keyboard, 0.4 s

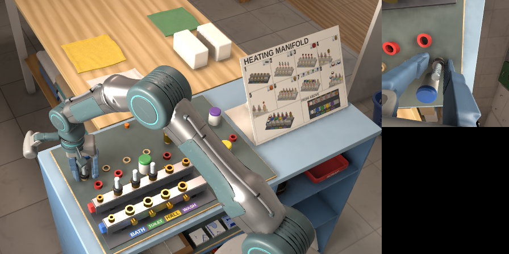R -277 1144 930, 1 100 0, -98 1 -18, 36. Base. Camera 1172, 4 70 71, 100 -5 0

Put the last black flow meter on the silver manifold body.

> x17
